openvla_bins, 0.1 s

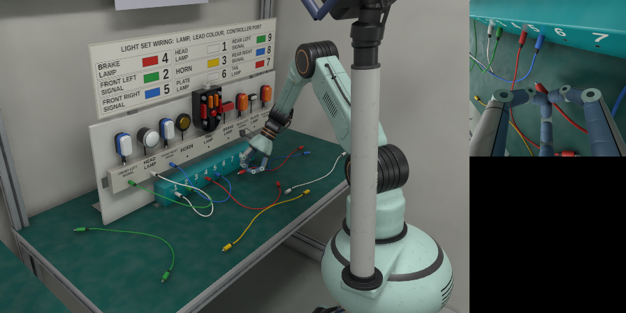R 41 54 1512, -52 85 9, 63 32 71, 3, tips 0 -9 130, 10 3 132, -9 3 133. Base. Camera 774, 2 -90 -44

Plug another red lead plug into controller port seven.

129 127 130 125 148 141 0 128 128 128 128 128 128 128 128 128 128 128 128
